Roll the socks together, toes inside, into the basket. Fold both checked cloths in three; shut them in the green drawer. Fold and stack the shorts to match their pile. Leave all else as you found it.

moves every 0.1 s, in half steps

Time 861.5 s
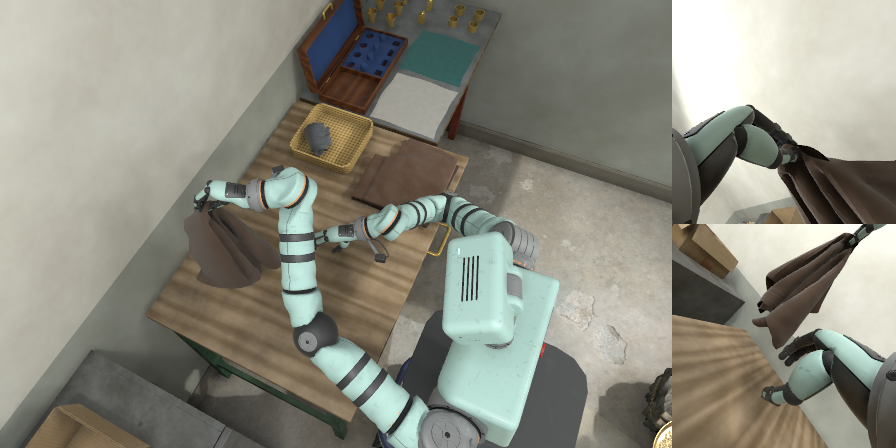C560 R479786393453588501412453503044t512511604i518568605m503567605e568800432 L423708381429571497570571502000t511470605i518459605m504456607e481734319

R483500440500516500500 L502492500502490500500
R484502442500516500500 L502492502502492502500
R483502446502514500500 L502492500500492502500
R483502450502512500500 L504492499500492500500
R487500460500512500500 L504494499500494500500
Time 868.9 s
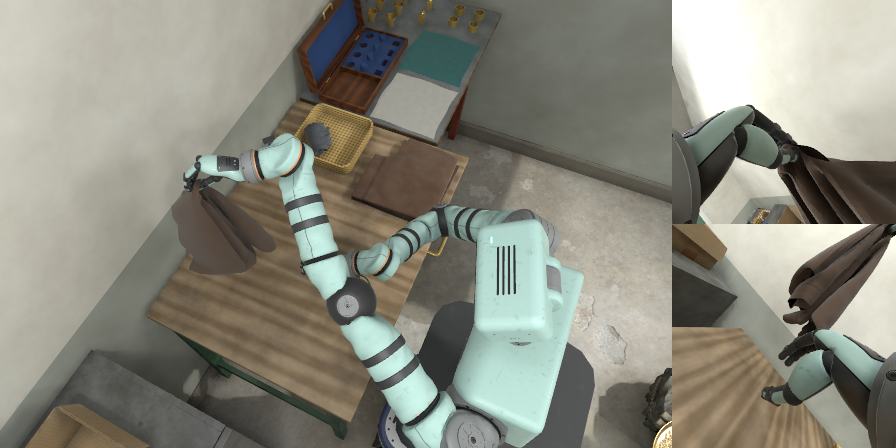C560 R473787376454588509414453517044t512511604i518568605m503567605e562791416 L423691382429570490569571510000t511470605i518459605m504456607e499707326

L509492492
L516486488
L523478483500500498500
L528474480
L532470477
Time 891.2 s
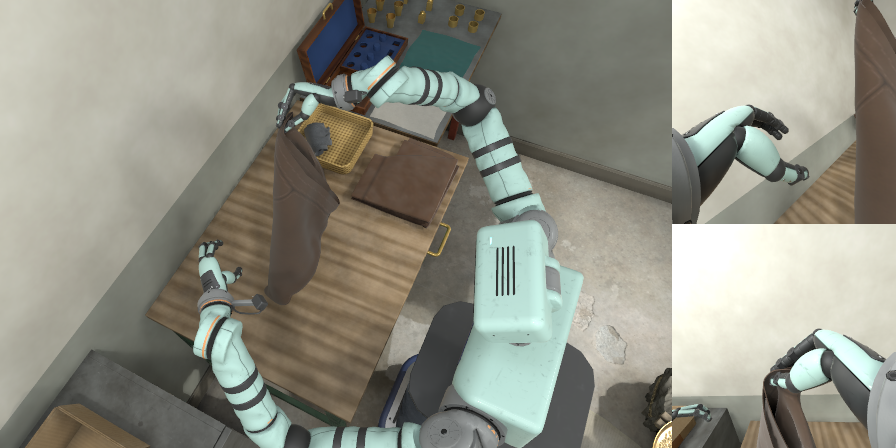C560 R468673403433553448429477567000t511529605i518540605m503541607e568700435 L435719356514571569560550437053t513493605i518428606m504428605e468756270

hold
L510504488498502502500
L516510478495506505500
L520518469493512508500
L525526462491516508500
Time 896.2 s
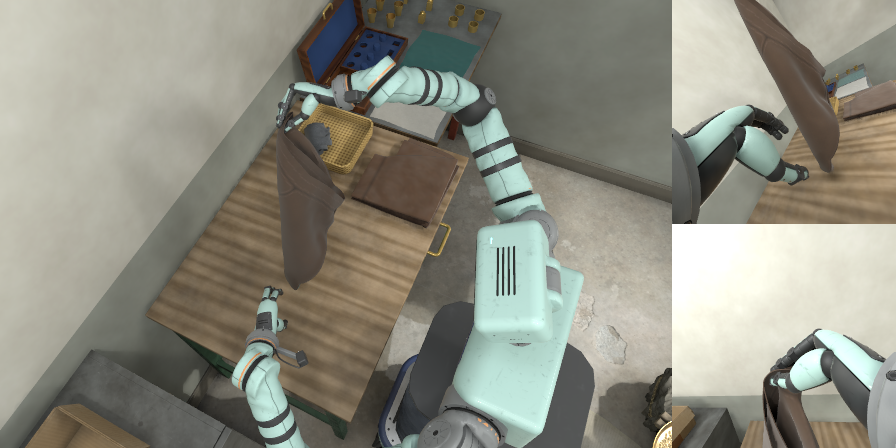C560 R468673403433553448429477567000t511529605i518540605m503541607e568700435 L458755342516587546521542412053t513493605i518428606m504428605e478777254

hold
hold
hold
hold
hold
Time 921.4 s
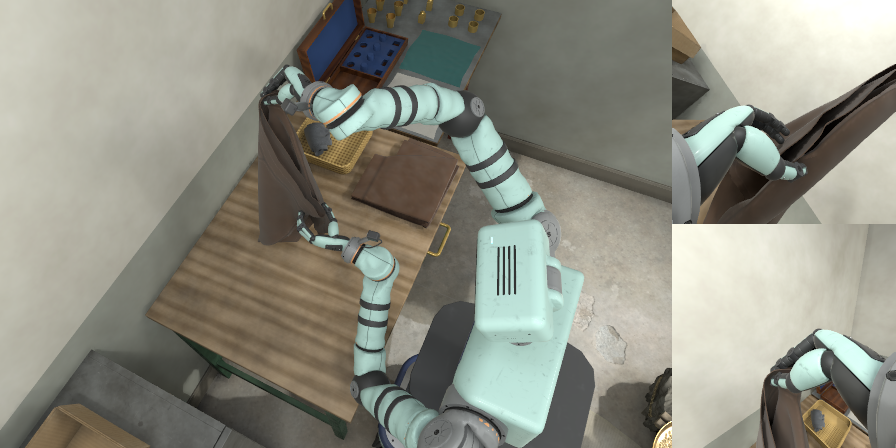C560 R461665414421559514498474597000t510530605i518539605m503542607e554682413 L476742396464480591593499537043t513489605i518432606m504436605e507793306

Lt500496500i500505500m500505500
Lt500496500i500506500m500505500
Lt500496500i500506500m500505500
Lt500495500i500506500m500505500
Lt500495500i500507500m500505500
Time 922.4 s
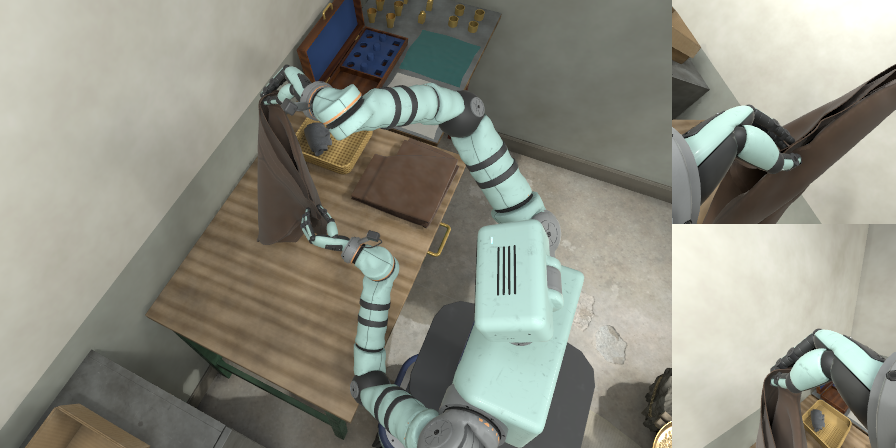C560 R461665414421559514498474597000t510530605i518539605m503542607e554682413 L476742396464480591593499537011t513475605i518452606m504452606e507793306

Lt500494500i500507499m500506500
Lt500494500i500508498m500506500
Lt500493499i500507498m500506499
Lt500492499m500506499
Lt500489497i499506498m500505498
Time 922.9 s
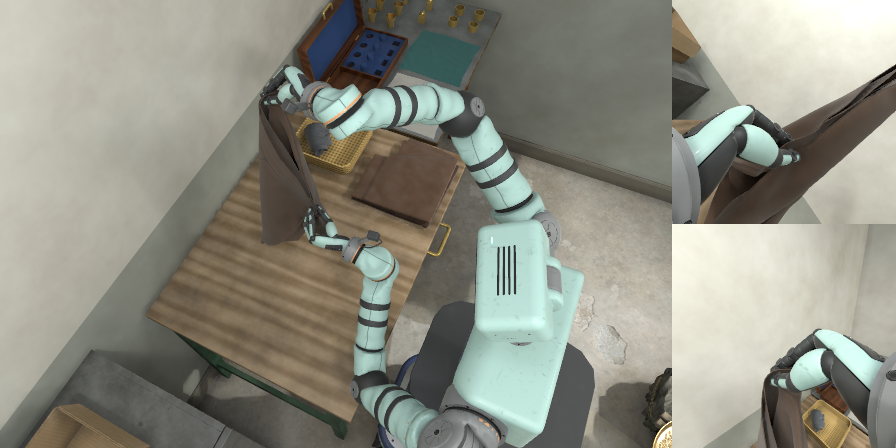C560 R461665414421559514498474597000t510530605i518539605m503542607e554682413 L476742396464480591593499537002t513472606i519457606m503458607e507793306

Lt502476491i498515494m501509495
Lt504464482i496522488m501513492
Lt505463480i497524486m501514491
hold
hold
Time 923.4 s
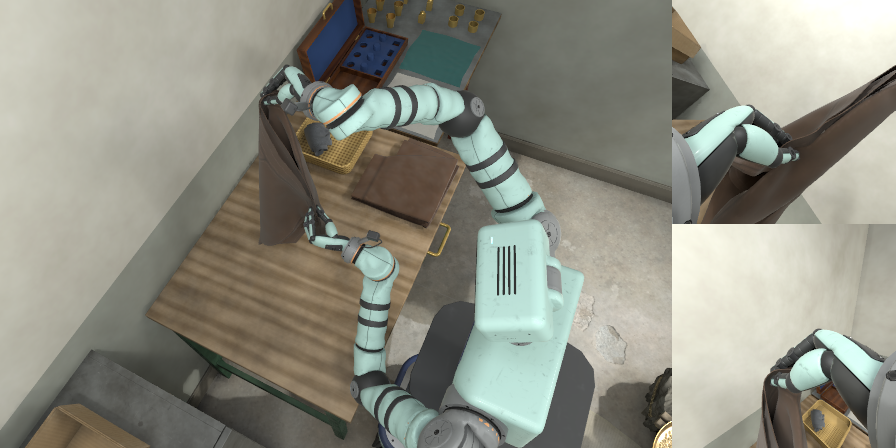C560 R461665414421559514498474597000t510530605i518539605m503542607e554682413 L476742396464480591593499537000t513470605i518458605m504459606e507793306

hold
hold
hold
hold
hold
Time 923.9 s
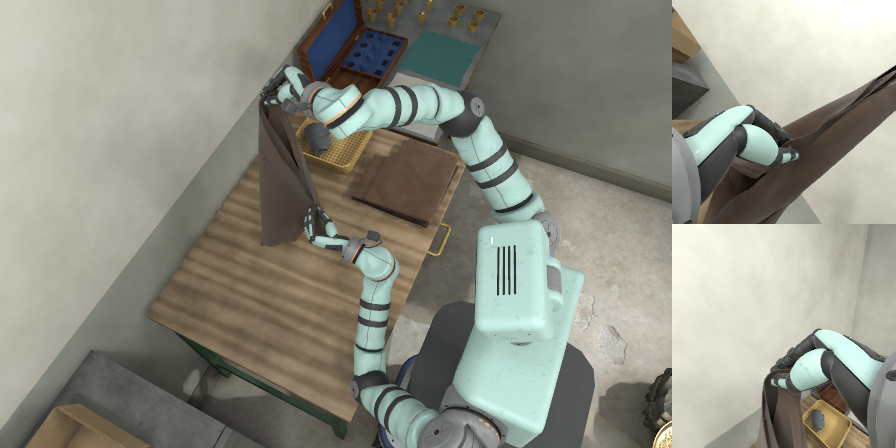C560 R461665414421559514498474597000t510530605i518539605m503542607e554682413 L476742396464480591593499537000t513470605i518458606m503459606e507793306

hold
hold
hold
hold
hold
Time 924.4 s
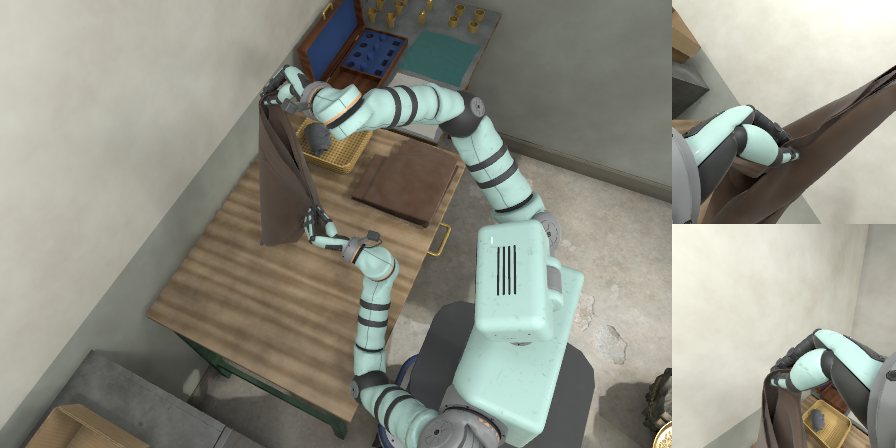C560 R461665414421559514498474597000t510530605i518539605m503542607e554682413 L476742396464480591593499537000t513470605i518458606m503459606e507793306

hold
hold
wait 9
R505498497500496500500 L499494488496502501500
R508500498500492500500 L497492476492506502500
R509502502500488500500 L495492466486510503500e469502468
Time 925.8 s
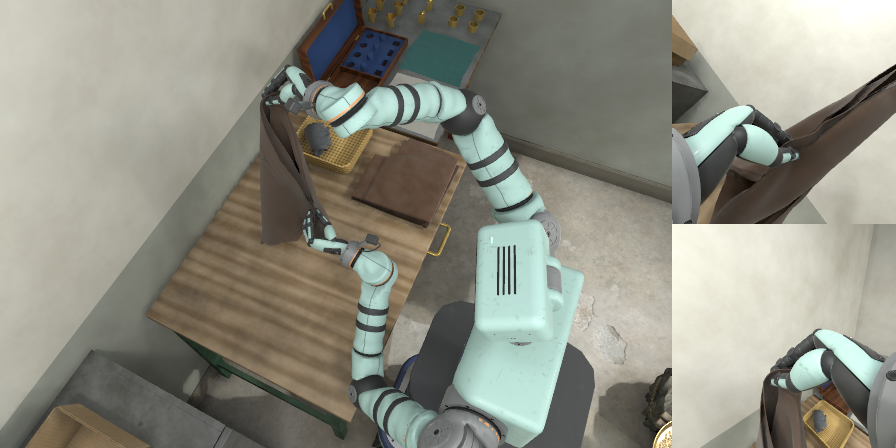C560 R461666414420560511494474596000t510530605i518539605m503542607e556683415 L475742393467484593594501534000t513470605i518458606m503459606e506794304

R511504504502484500500 L494490460482512504500e463500461
R513504503502482502500 L491484457483512506500e463496459
R513506505500480502500 L491482455481514506500i496524487
R514506507500480500500 L489480457478514505500
R514508507502480500500 L487480460478514505500
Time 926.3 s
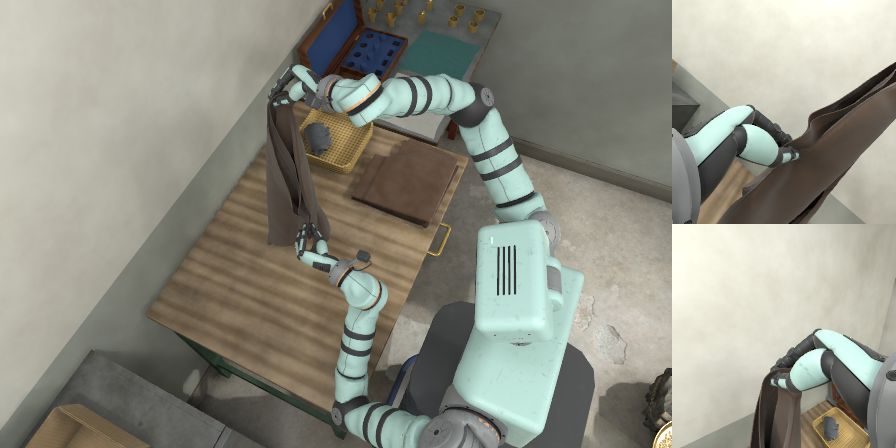C560 R464669416419559498477473593000t510530605i518540605m503542607e562687424 L473739382480501598597511520000t513470605i518459605m503459606e497793293

R514508507502480500500 L484478463478514505500e455476462
R510508508500480500500 L482478465478514505500e451470463
R508510509500482500500 L481476467479514506500
R510510508500482500500 L479472468479514506500
R512508510500482500500 L475468470479514506500
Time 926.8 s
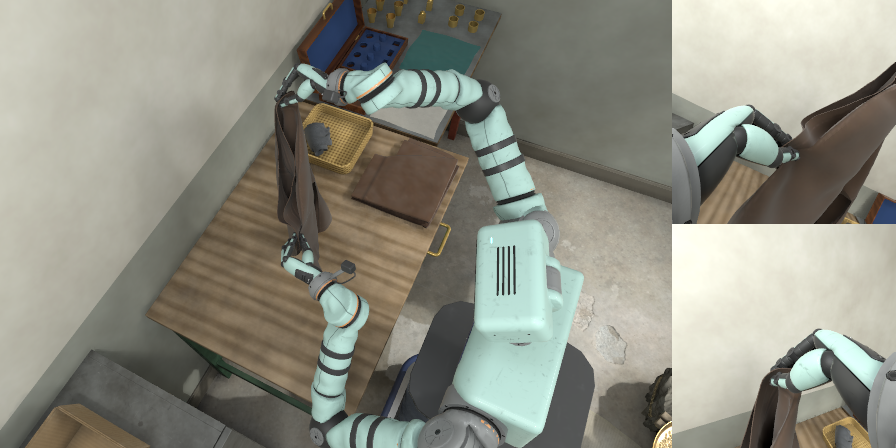C560 R466673419421559484461472588000t510530605i518540605m503542607e568693431 L467733373492521598598518504000t514470605i518458605m503459606e485785283

R513508512502482502500 L474466473479514506500
R510510510502482502500 L472462475479514508500
R510510510500484500500 L471460478479514508500
R510512510500484500500 L471460478479512506500
R510512510502482502500 L469458478479512506500e465430471
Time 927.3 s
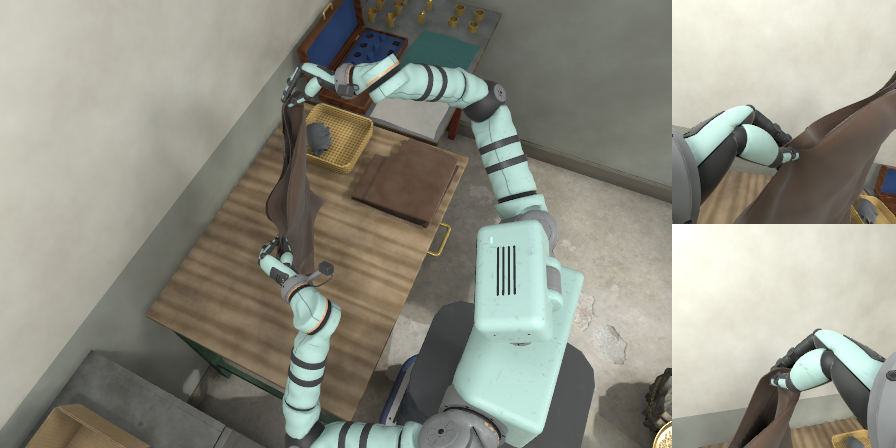C560 R469677422424559472447470580000t510530605i518540605m503542607e573698437 L459724367503540592596524487000t514470605i518458605m503460606e473770275

R510512510502482500500 L470456482479514506500
R510512508500482500500 L472456483479514506500
R508512511500482502500 L472456483479512508500
R508512511502482502500 L474456485482510510500
R506514511502480502500 L476454485484506512500
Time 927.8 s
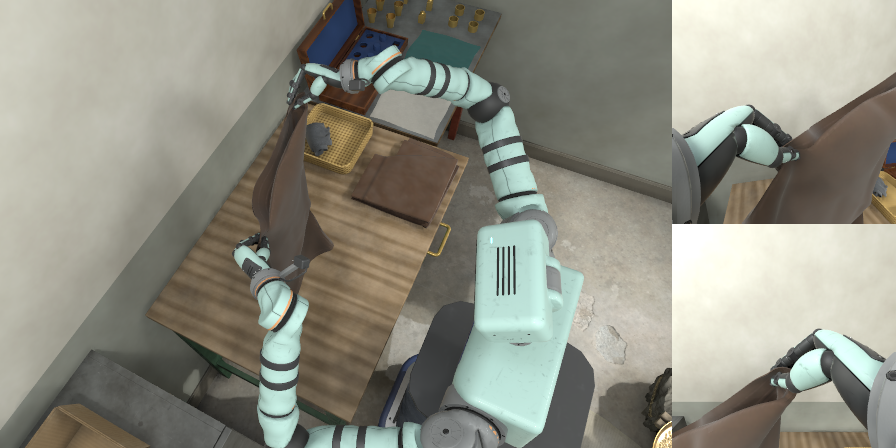C560 R470681425429559460435468569000t510530605i518539605m503542607e577704440 L451714363509557581592527471000t514470605i518458605m503460606e467751270

R506516509503478504500 L477452487486504511500
R506518509503478504500 L475452489486504513500
R506516509501480504500 L475450489486502513500
R506516507501480504500 L473450489486502513500
R506518507503478504500 L476448493487504515500
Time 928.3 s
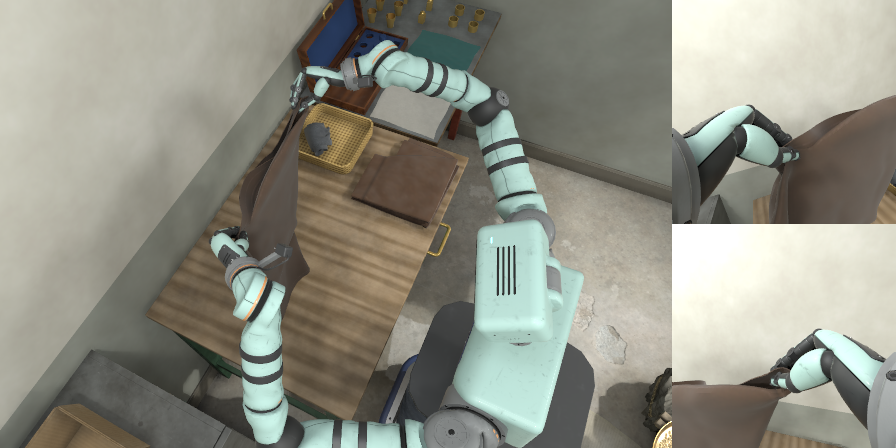C560 R472687428437557448423464554000t510530605i518539605m503542607e579711443 L443701361504569572587533464000t514470605i518459605m503460606e466737271

R506520507502478502500 L476450495487502515500
R506518507502482502500 L478454494488502513500
R505512505502486502500 L485460495491502508500
R504508501500490502500 L491470494493500508500
R504502497500494502500 L497482495497500505500
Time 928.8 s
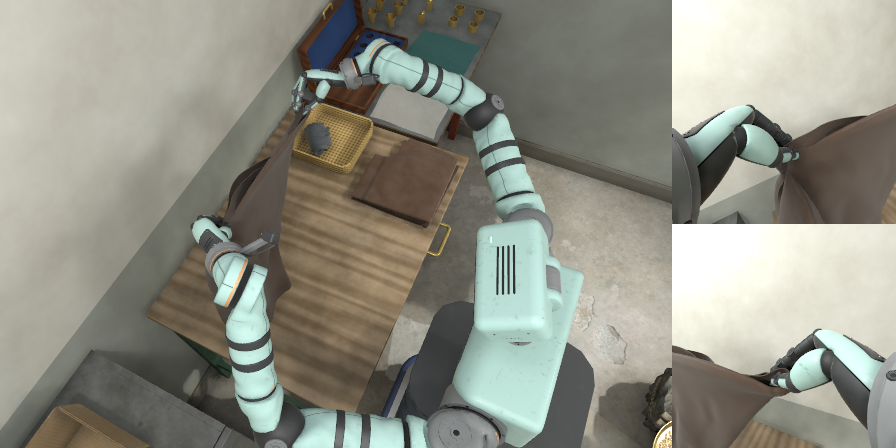C560 R472692430443557440418462542000t510530605i518539605m503542607e578716445 L438692360499576565583537458000t514470605i518459605m504460606e466726275

hold
L501496496
hold
hold
hold
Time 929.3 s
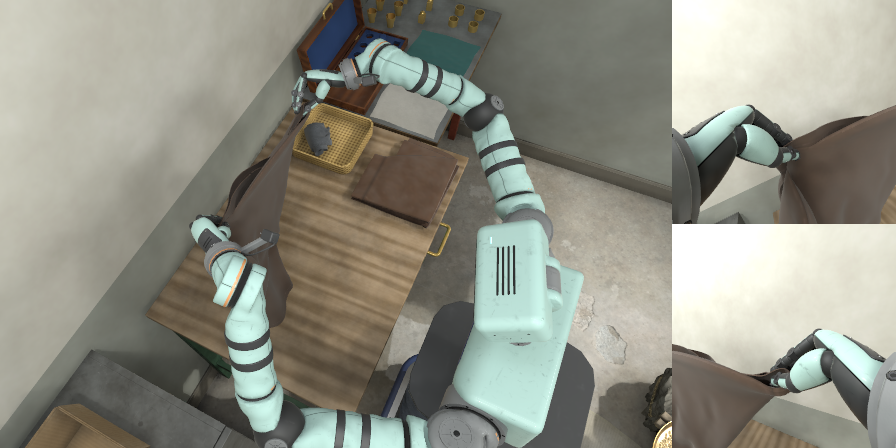C560 R472691429444557440417462542000t510530605i518539605m503542607e578717445 L438692360499576565583537459000t514470605i518458605m504460606e467725275

hold
hold
hold
hold
hold
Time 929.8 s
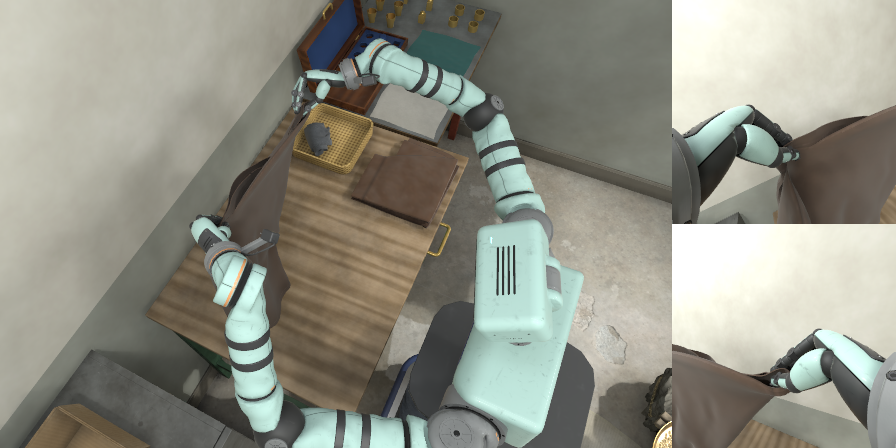C560 R472691429444557440417462542000t510530605i518539605m503542607e578717445 L438692360499576565583537459000t514470605i518458605m504460606e467725275

hold
hold
hold
hold
hold
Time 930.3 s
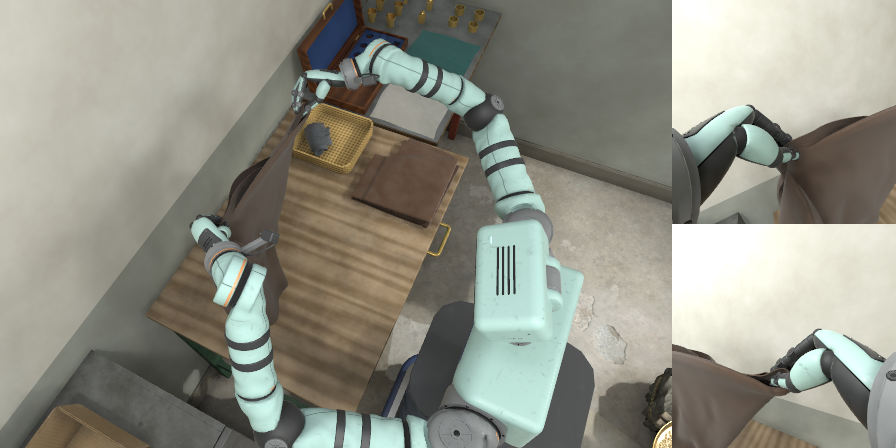C560 R472691429444557440417462542000t510530605i518539605m503542607e578717445 L438692360499576565583537459000t514470605i518458605m504460606e467725275

hold
hold
hold
hold
hold
